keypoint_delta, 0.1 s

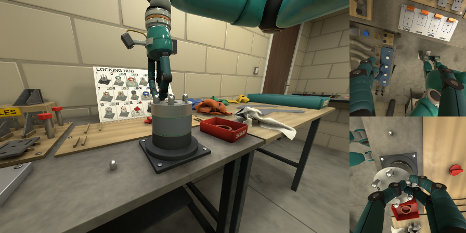R -38 23 316, 0 100 0, -45 0 89, 0, tips 0 -10 145, 12 11 147, -12 -2 142. L -460 -242 -172, 0 100 0, 77 0 64, 126, tips 0 75 145, 12 -74 147, -12 -74 147. Base. Head -40 15. Camera 1021, 0 26 97, 100 0 0

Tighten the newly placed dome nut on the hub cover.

R499500500494499498506499502t500518490i500482492m500496497 L500500500 B500500500
